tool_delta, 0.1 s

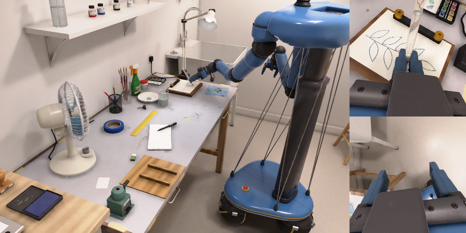R 714 799 2123, -7 90 43, 97 16 -19, 80. L 134 830 2053, -84 54 1, 1 0 100, 10. Base. Camera 1660, 1 48 87, 100 -2 0

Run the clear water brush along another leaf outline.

R500500500 L504497501500500500490 B500500500
